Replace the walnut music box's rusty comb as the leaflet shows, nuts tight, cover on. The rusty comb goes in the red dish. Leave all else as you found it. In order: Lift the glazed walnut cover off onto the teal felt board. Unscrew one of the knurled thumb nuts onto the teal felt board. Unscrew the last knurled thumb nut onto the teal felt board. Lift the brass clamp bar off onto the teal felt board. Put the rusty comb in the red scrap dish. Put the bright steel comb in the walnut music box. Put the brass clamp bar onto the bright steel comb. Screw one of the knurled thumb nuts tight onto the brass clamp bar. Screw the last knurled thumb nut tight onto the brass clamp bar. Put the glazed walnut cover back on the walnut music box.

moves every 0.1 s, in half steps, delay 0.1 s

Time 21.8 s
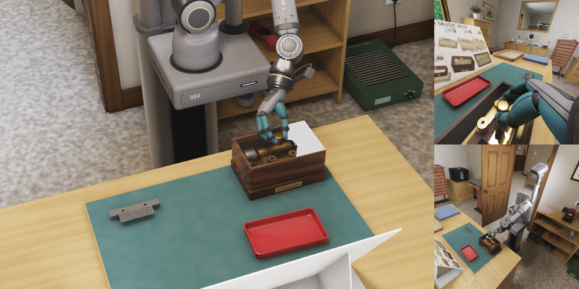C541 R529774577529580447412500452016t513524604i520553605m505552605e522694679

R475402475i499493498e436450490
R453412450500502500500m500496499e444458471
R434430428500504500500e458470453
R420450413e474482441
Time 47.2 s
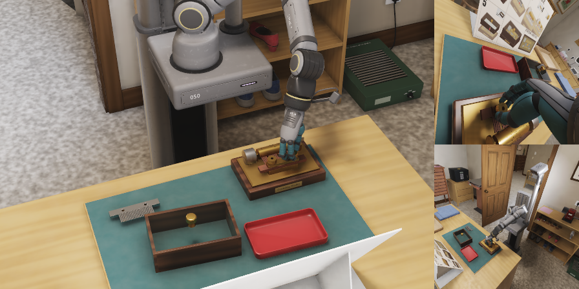C541 R538783572508599515455516412016t512524604i520552605m505554605e530705661

R500498500498378500500t500506498i499496499m500497499
R500498500498388500500t500508498i499495499e405438450
R500496500498394498500t500512497i499493498m500495498e419458452
R500496500498400498500t501515496i499491498m500494498e434474454
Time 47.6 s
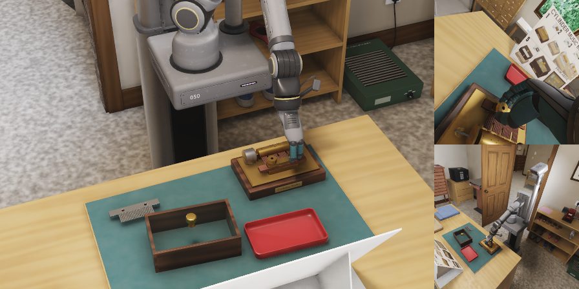C541 R538783572497599516517516403016t513525604i520553606m505553605e516692655

R500496500498404498500
R500498500500404498500t500512496i498492497
R500498500500402498500t500509498i498494498m500496499
R500498500500398498500t499506498i498495498m500497499e508522465
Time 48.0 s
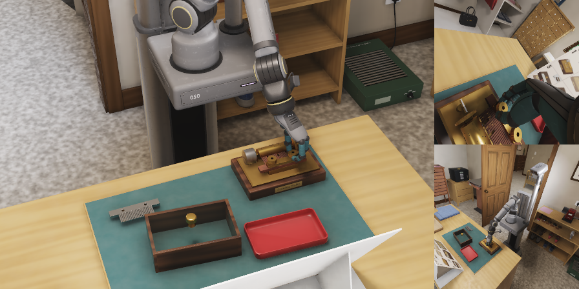C541 R538783573489599511568516428015t513526604i520553606m505553605e506689647

R498498500500392498500t499504499i499496499m500498499e526534464
R498498500500382498500t499503499m500499499e544550462
R498498498500374498500e555566459
R498498500500366498500t499505499m500498500e563584456
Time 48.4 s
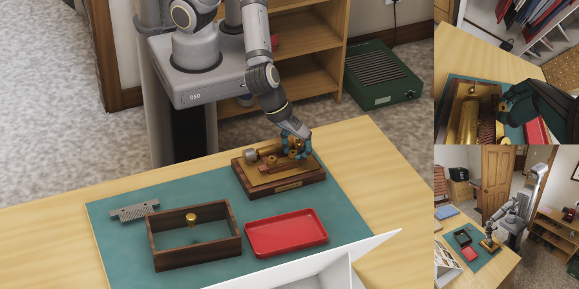C541 R538783572485599503597515479016t513525604i520553606m505554605e511695641

R498498500500358500500t499507498i499494498m500497499e565600453
R498500500500352500500t499509498m500496499e560612452
R498500500502348500500t499507498m500497499e544612452
R498500502502362500500
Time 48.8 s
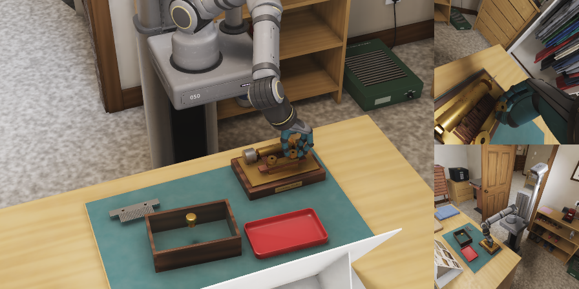C541 R538783572488599491584515552015t513526604i521554606m505554605e520710634

R498500502502386502500t498505498i499494498
R496500502502422502500m500498499
R498500500t498504499i499495499
Rt500502500i499498500m500499500
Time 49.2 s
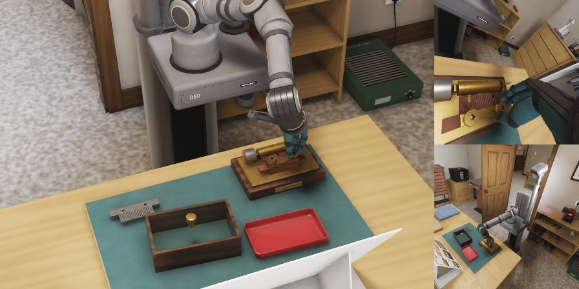C541 R538783572493599487549514586016t512525604i521554605m505554605e521718630

Rt501500500i500501500m500501500
Rt501499500i500501500
Rt500498500i500502500m500502500
R498498500t500498500i500503500m500503500
Rt500496500i500505500m500505500
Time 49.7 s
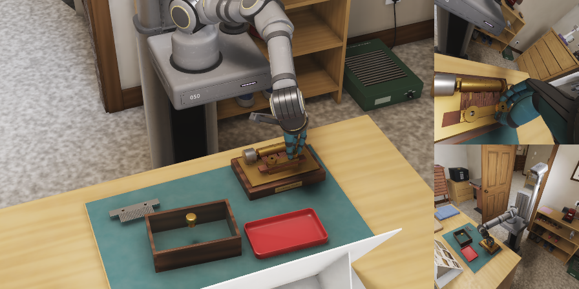C541 R538783572493599487546515588020t513523604i521556606m505556605e521718630

hold
Rt499496500
Ri499501499
hold
R498498500500518500500
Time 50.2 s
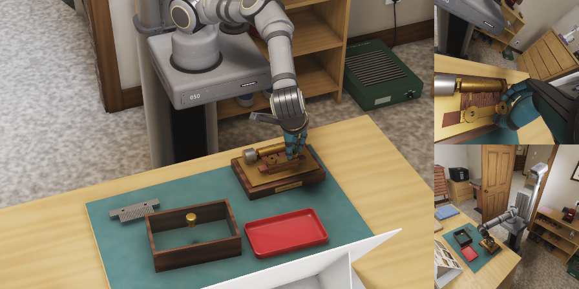C541 R538782572493599487546515588028t513519604i520560605m505560605e521718630

R500498500500542500500
R500496498500578500500
R500496498500612500500
R500496498500636500500
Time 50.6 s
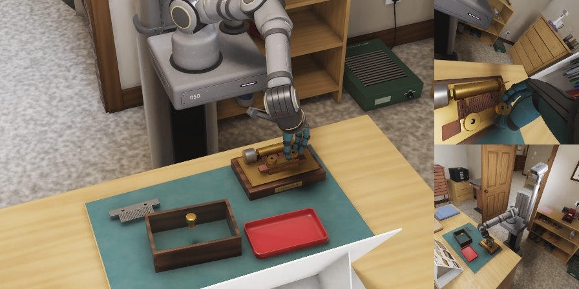C541 R538782572490599489566515574029t513519604i520560605m505560605e521716631

R500496498500648500500
R498496498500652500500
R498498498500654500500
R498498498500654500500
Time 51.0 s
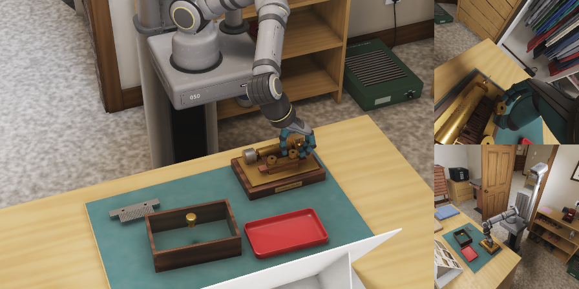C541 R538782572484599500599516506029t512519604i520560605m505560605e524709640

R496498499500654500500
R496498499500654500500
R496498497498654500500e551534596
R498498496498654500500
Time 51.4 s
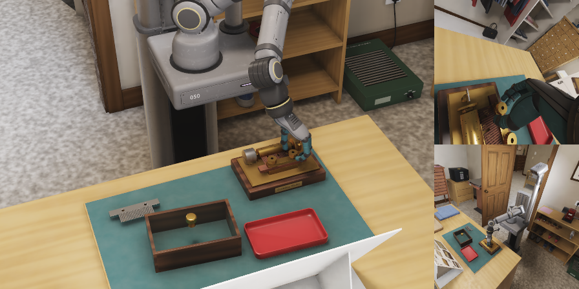C541 R538782573490599514563517424029t512519604i520560605m505560605e531707658

R499496496496654501500
R500496498496654501500e544580557
R500498498498654502500e528560529
R498500498498654502500e516542496
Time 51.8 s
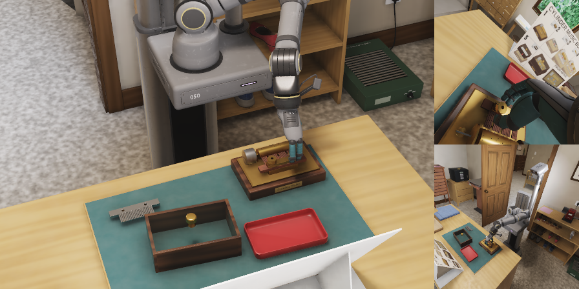C541 R538782573501598517497517402029t512519604i520560605m505560605e537715667

R496502499498654502500e506524469
R496502497497656504500e499518446
R494500497497656504500e490512425
R494500499499656504500e484518409
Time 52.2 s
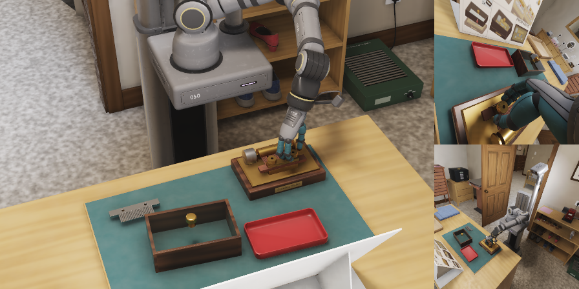C541 R539783573513598512426518435029t512519604i520560605m505560605e539721664

R494500499498654502500t500501500m500499500e475516398
R496500501498638502500t500505500i500496500m500495500
R496498501500614502500e467506416
R498498500500576502500m500495500
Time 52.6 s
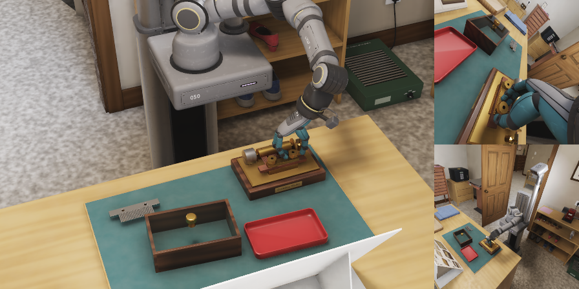C541 R538783572516599498402516514023t513522604i520558605m505556605e535724647

R498498500502542500500t500504500i500496500
Rt500501500i500498500m500500499
Rt501507498i500497499m500495498
Rt502519493i499492497m500490495
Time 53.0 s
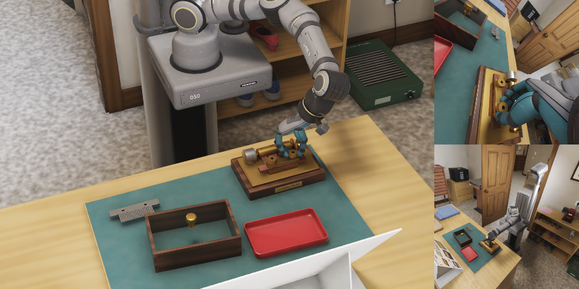C541 R538783572515599496407515532018t513525604i520555605m505555605e533724643

Rt502523491i498490497m500488495
Rt502524490i498489497m500488495
R498498498498482500500i498489496
R496498499498458498500t502524490i498487496m499487495
R498498496498420498500t502523490i499488496m499488495
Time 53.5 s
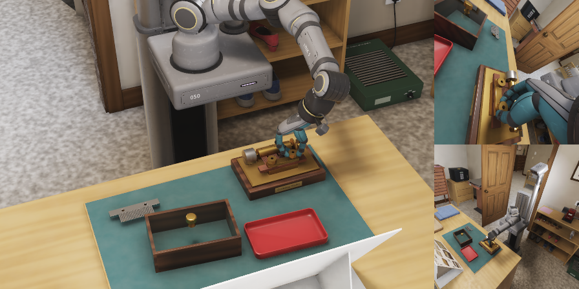C541 R538783572515599496406515531014t513527603i520554605m505554604e533724643

R498498496498386498500t502522491i499489497m500488496e514452575
R499498496498362500500t501520492i499491497m501490496
R499498496498352502500
R499498496498348502500t502518493i498492497m500490496
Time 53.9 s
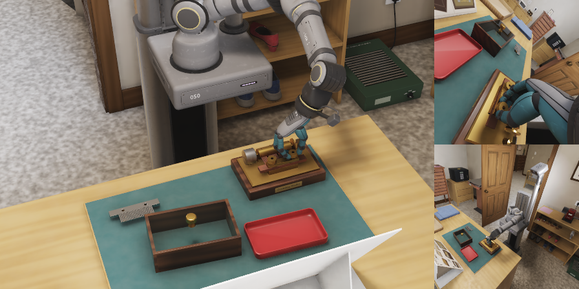C541 R538783572517599503403517481014t513527604i520553605m505554605e535718653

R499498496498350502500t502515495i499494498m499492497e455406540
R500498498498354502500t502514496i499495499m499493498
R500500498498362500500t502513496i500496499
R500500498498370500500m500495498
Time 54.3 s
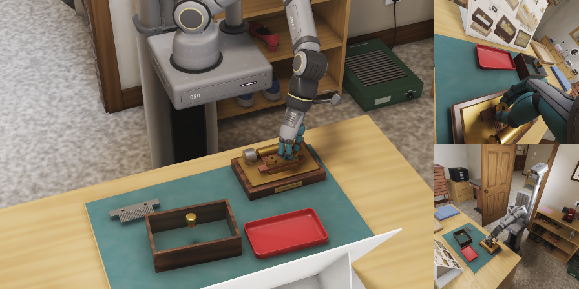C541 R538783572509599514447517417015t512525604i520553604m505553605e530704661

R500500500498378500500t501512496i499496499
R502498500498388500500m501496499e409442449
R502498498498394500500t500514496i499495499m501495499e421460452
R500498498498400500500t500517494i499493498m500493498e436476454
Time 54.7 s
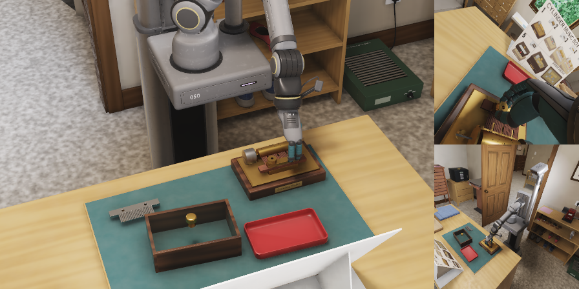C541 R538783572498599516510516402015t514526604i520554605m505553605e516691655

R500498498498404500500t500518494i499492498m500492497
R500498498500404498500t500516494i499493498
R500498498500402498500m500493497
R500500498502398498500t499514495i499494498m500494497e508522465
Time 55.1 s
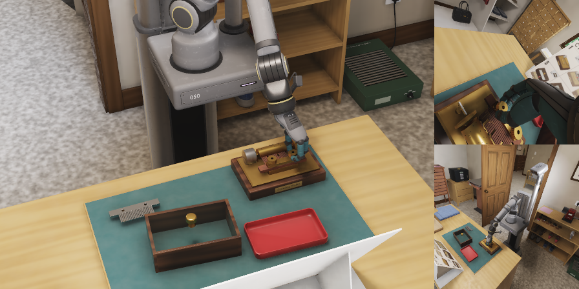C541 R538783572490599512558516420015t514526604i520554605m505553605e507688648

R500500500502392498500t499513496m500494498e526534466
R500500500500382500500e544550464
R500500500500374498500t499514495i499493498m500493498e555564461
R500500500500364500500e563582458
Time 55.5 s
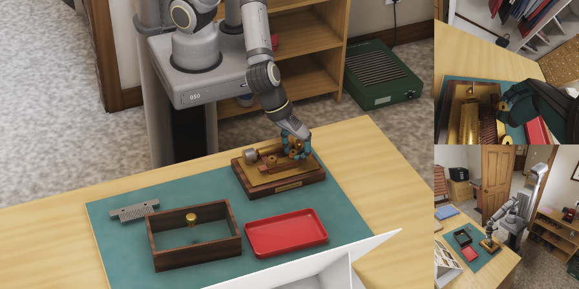C541 R538783572485599506592516463015t513526604i520554605m505554605e509692643

R500500500500358500500e565598453
R498500500500352500500e561610454
R498500502502348500500e546608454
R498500502502362502500t499513496
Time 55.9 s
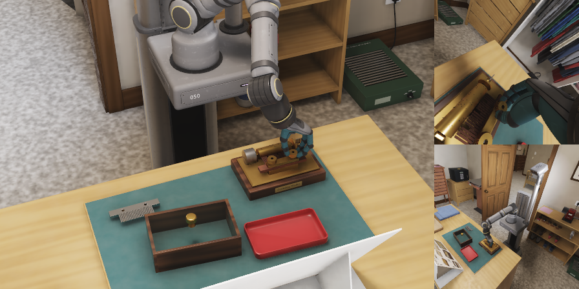C541 R538783572486599491589516543015t513527604i520555605m505554605e520709635

R498500502502386502500
R498500502502422502500
Rt499511497i499494498m500495498
Rt500504499i500497499m500498499
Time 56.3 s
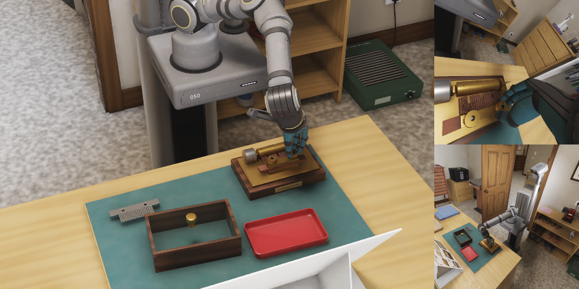C541 R538782572493599486553516583015t513526604i520555605m505553605e521716631

Rt500500499i500501500m500501500
Rt500499500i500502500m500501500
Rt500499500i500503500m500502500
Rt500498500i500503500m500502500
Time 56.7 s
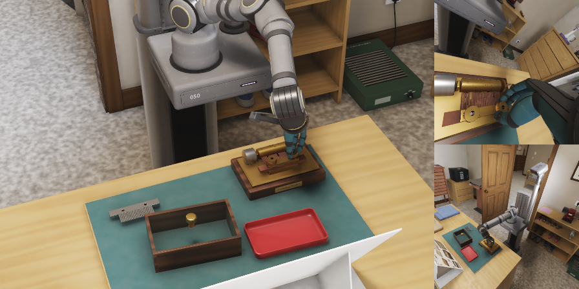C541 R538783572493599486546516587019t514524604i521557605m505555605e521717630

Rt500496500i500504500m500504500
Ri500502500m500504500
Rm500504500
Rt500498500m500502500
Rt499498500
R498498500500518500500
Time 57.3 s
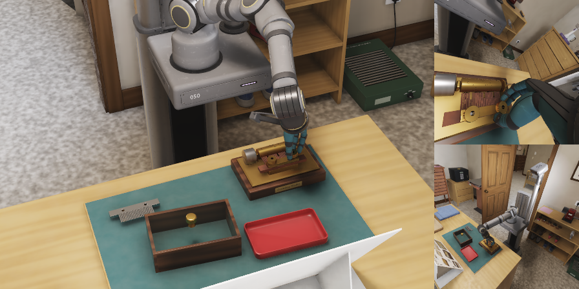C541 R538783572493599486546516587027t513520604i521560605m505560605e521717630

R498496500500542500500
R500496498500580500500
R500494498500612500500
R500496498500636500500
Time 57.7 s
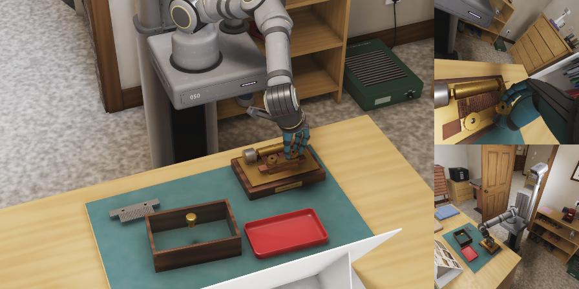C541 R538782572489599488566516573028t513519604i521560605m505560605e522715632

R500496498500648498500
R498498498500652498500
R498498498500654498500
R496498499502654498500
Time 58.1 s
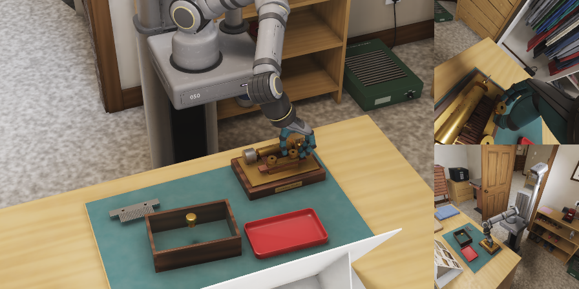C541 R538782572484599498599516505028t513519604i521560605m505560605e524708641

R496498499500654498500
R496498499500654498500e542512593
R496498497500654500500
R498498496498654500500
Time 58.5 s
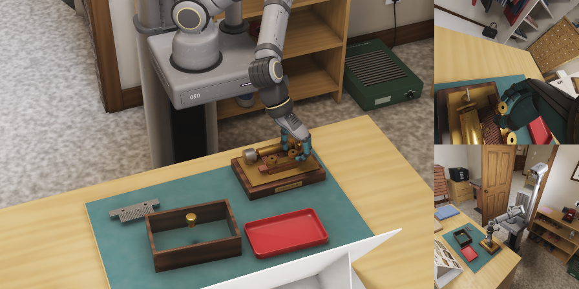C541 R538782573490599513563517424028t513519604i521560605m505560605e531707658

R498496496498654500500
R500496498496654501500e544578557
R500498498498654500500e530562528
R498500498498654500500e516542500
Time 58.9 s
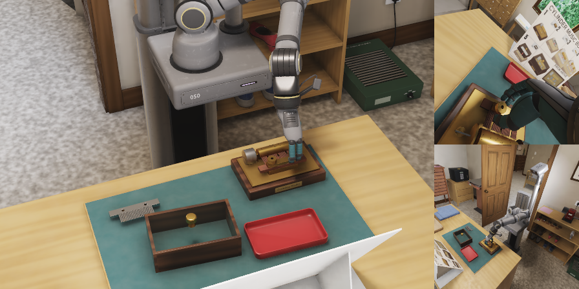C541 R538782573501598518497518402028t513519604i521560605m505560605e537715666

R496502499498654502500e506526471
R496502499496656502500e499518448
R494500499496656502500e493516428
R494500499498656502500e485516411
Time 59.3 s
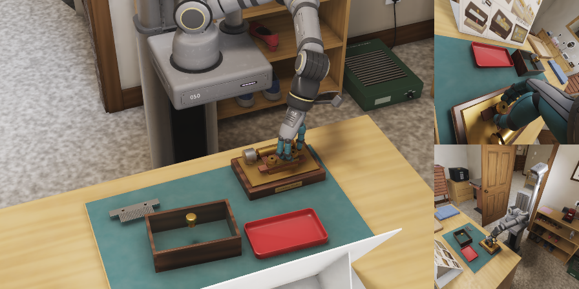C541 R539783573515598510419518444028t513519604i521560605m505560605e538721661

R494500499498654502500t500501501m500498500e477516398
R496498499498638502500t500504501i499496501m500495500
R496498501500614502500m500495500e471512419
R496498501500576500500t500506500i500496500m500495500
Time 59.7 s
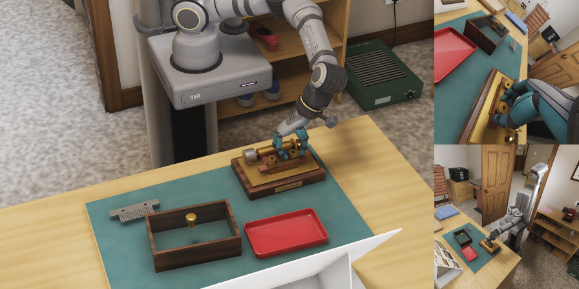C541 R538783572517599498402517508025t513521605i520558605m505557605e536723650

R498500500502542500500t500504499i500498499m500498499
R498500500t501513496i499495498m500494497
Rt501514495i499494498m500493497
Rt501510497i499496499m500495498
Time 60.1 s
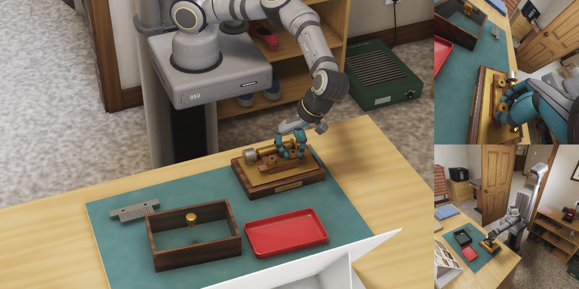C541 R538783572515599495407516532016t513525604i520554605m505555605e533724644

Rt501514496i499494499m500493498
Rt502518494i499491498m499491497
Rt502521492i499491497m499490496
R498498500t502520493i499491497
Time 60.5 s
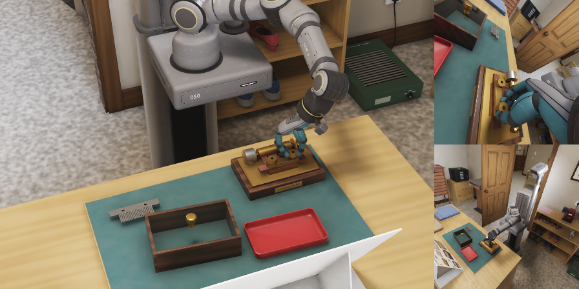C541 R538783572515599495407516532015t513526604i520553605m505554605e533724643

Rt502518494i499493498m500491497
Rt502516494m500492497
Rt501515495i499494499m500493498
Rt501513496i499495499m500494498
Rt501511497
Rt501509498i499496499m500496499
R498498500t500508498i499497499
R498498500500492500500t500506498i500498499m500497499
R498498500500470498500t500505498m500498499
R498498498500440498500t500505499i500498500
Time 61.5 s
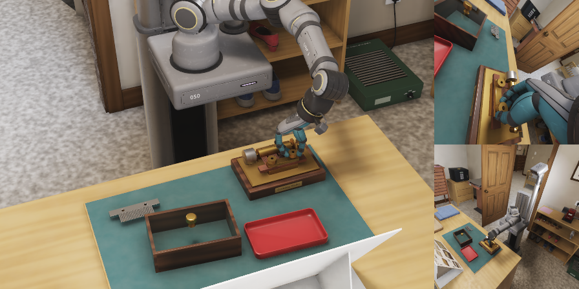C541 R538783572515599495406516531016t513525604i520554605m505554605e533724644

R498496498498402498500t500507498i499497499m500497499e514460565
R499496496498374500500t500512497i499495499m500494498
R500498498498356502500t500515495i499493498m500493497
R500498498498350502500
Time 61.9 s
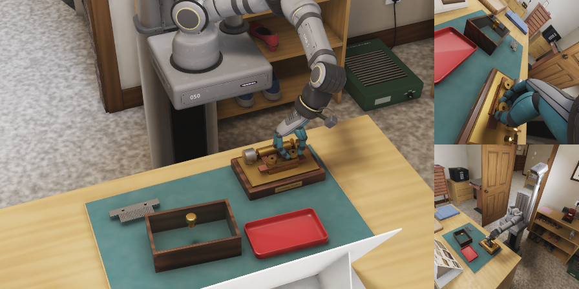C541 R538783572518598502402518490016t513525604i520554605m505554605e535719652

R500498498498350502500t500513496i499494498e466412553
R500498498498352502500t500512497m500494498
R500498498498358502500t500511497i499495498
R500498500498364500500t500511497i499496499
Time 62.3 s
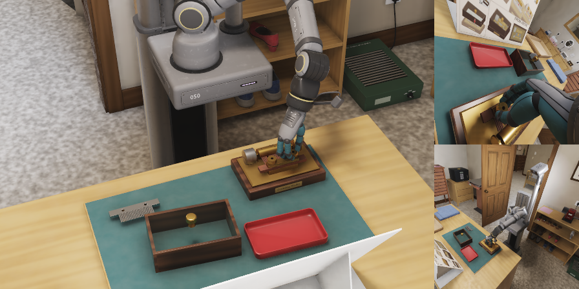C541 R538783572511598513439518423015t513526604i520553605m505554605e532707661

R500498500498374500500t500510497m500496499
R500498500498384500500t499509497e405430452
R500498500498392500500t499508498e417450450
R500498500498398500500i500496499e429466453
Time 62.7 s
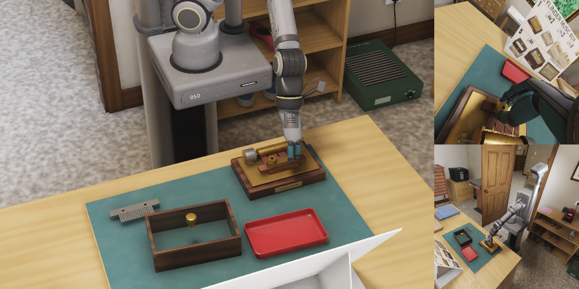C541 R538783573500599517503517402015t514526604i520554605m505554605e518693656

R500496498498402498500e446480457
R498496498500404498500e461492461
R500498498500404498500t498507498m500496499e479504462
R500498498500400498500t498506498m500497499e495516464
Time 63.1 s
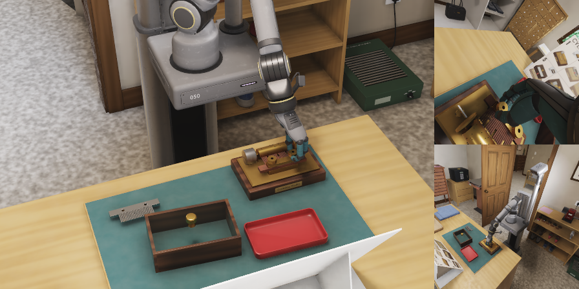C541 R538783573490599514553517417015t514526604i520554605m505554605e509689650

R500498500500394498500t498505499i499497499e514528464
R500498500502388498500t498504499e531542462
R498500500502380498500e547558460
R498500498502370498500e557576456
